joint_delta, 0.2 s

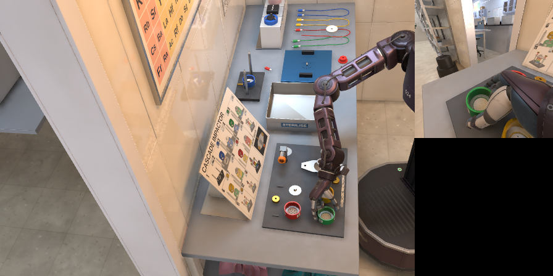R joints 74 7 -104 77 28 -32 120, 551 188 776, -3 67 -74, 100 5 0, 48, tips 13 -2 104, 13 80 105, 6 37 62, -8 34 56, -18 33 50. Torso joints 571. Base. Camera 1004 934 2142, -10 -68 -73, -94 30 -15

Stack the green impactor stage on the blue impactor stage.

R500500500500500500500492t500506500i500494500m500500500r500500500l500500500
